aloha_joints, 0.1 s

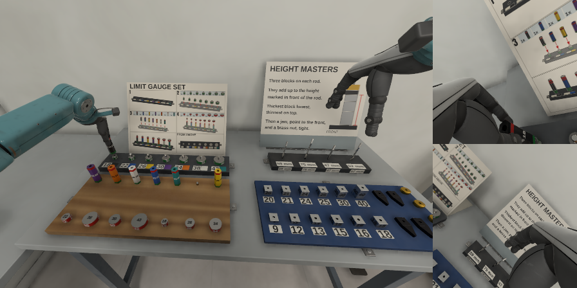R joints 96 55 -41 113 74 -111 46, 480 -291 303, 0 0 -100, 100 0 0, 96, tips 15 -12 123, 21 106 124, 4 106 125. L joints 94 33 -77 47 56 -65 42, 725 379 95, 0 0 -100, -91 -41 0, 8, tips 15 -29 125, 16 -58 126, 6 -45 63. Torso joints 261. Base. Camera 174 -4 463, 81 -4 -59, -5 -100 0
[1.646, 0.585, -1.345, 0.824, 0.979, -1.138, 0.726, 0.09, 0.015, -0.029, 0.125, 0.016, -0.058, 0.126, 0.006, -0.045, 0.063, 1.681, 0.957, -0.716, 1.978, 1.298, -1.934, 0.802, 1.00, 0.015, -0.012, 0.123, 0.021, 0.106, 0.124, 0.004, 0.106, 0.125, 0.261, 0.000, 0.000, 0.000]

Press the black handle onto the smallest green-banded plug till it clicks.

[1.635, 0.583, -1.345, 0.822, 0.973, -1.128, 0.730, 0.00, 0.016, -0.044, 0.121, 0.018, -0.043, 0.121, 0.006, -0.045, 0.063, 1.681, 0.957, -0.716, 1.979, 1.299, -1.934, 0.802, 1.00, 0.015, -0.012, 0.123, 0.021, 0.106, 0.124, 0.004, 0.106, 0.125, 0.261, 0.000, 0.000, 0.000]
